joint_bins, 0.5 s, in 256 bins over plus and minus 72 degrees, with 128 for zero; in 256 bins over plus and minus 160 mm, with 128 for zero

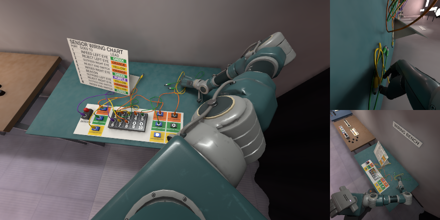R joints 40 84 -106 85 97 38 -63, 398 -551 26, 53 -54 -65, 75 66 7, 11, tips 15 28 124, 15 66 126, 6 43 74, -10 40 66, -22 39 60. Torso joints 855. Base. Head -44 64. Camera 96 -50 695, 32 -30 -90, -70 -72 0

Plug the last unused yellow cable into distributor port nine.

125 125 127 127 130 133 126 30 128 128 128 128 128 128 128 128 128 128 128 128 128 128 128 128 128 128 128 128 128
